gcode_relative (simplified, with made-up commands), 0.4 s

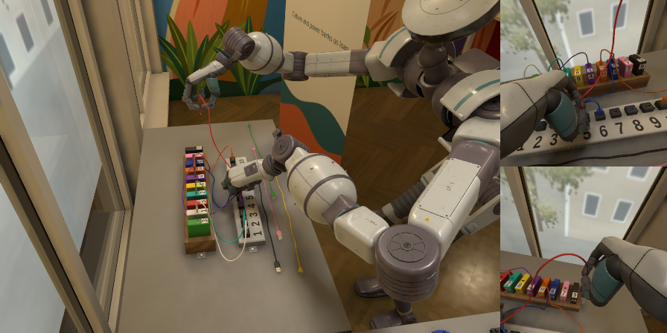R 806 -196 241, 12 36 -93, 98 -16 6, 0, tips 22 47 134, 27 67 137, 9 56 79. L 707 18 59, 12 -35 -93, -98 -16 -6, 0, tips 24 -45 133, 28 -67 136, 9 -56 78. Base. Camera 811 942 880, -12 -78 -61, -99 15 0

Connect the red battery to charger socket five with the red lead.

T1 G91 G1 X0.0 Y0.0 Z0.0 A0.0 B0.0 C0.0 S0.1
T2 G91 G1 X-0.6 Y-0.3 Z-2.8
